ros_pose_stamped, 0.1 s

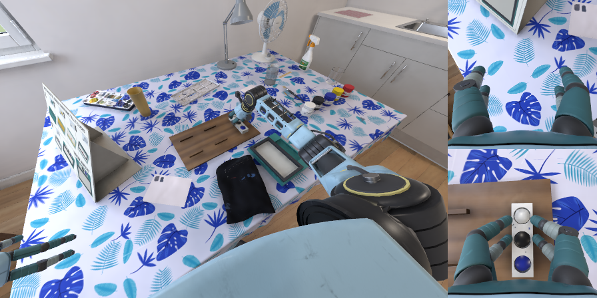R 637 -363 41, 49 4 -87, 7 -100 0, 27, tips 19 -23 131, 19 20 130, -19 25 131, -19 -25 131. L 351 361 122, 46 -21 -86, -42 -91 0, 112, tips 19 66 131, 19 -66 131, -19 -66 131, -19 66 131. Base. Head -26 52. Camera 120 -33 566, 55 -27 -79, -44 -90 0
right_pose: {position: {x: 0.6369, y: -0.3625, z: 0.0411}, orientation: {x: -0.967, y: -0.035, z: -0.251, w: 0.010}}
right_gripper: {position: 0.0267}
right_thumb: {thumb_x: 0.0186, thumb_y: -0.0227, thumb_z: 0.1305}
right_index: {index_x: 0.0186, index_y: 0.0202, index_z: 0.1301}
right_middle: {middle_x: -0.0186, middle_y: 0.0250, middle_z: 0.1311}
right_ring: {ring_x: -0.0186, ring_y: -0.0253, ring_z: 0.1309}
left_pose: {position: {x: 0.3510, y: 0.3608, z: 0.1217}, orientation: {x: 0.943, y: -0.210, z: 0.254, w: 0.056}}
left_gripper: {position: 0.1117}
left_thumb: {thumb_x: 0.0186, thumb_y: 0.0661, thumb_z: 0.1310}
left_index: {index_x: 0.0186, index_y: -0.0661, index_z: 0.1310}
left_middle: {middle_x: -0.0186, middle_y: -0.0661, middle_z: 0.1310}
left_ring: {ring_x: -0.0186, ring_y: 0.0661, ring_z: 0.1310}
base: {forward: 0.0000, left: 0.0000, turn_left: 0.000}
head: {pan: -0.454, tilt: 0.909}

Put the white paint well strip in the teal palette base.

right_pose: {position: {x: 0.6367, y: -0.3628, z: 0.0433}, orientation: {x: -0.967, y: -0.034, z: -0.251, w: 0.010}}
right_gripper: {position: 0.0135}
right_thumb: {thumb_x: 0.0186, thumb_y: -0.0175, thumb_z: 0.1290}
right_index: {index_x: 0.0186, index_y: 0.0121, index_z: 0.1270}
right_middle: {middle_x: -0.0186, middle_y: 0.0116, middle_z: 0.1273}
right_ring: {ring_x: -0.0186, ring_y: -0.0120, ring_z: 0.1271}
left_pose: {position: {x: 0.3510, y: 0.3608, z: 0.1217}, orientation: {x: 0.943, y: -0.210, z: 0.254, w: 0.055}}
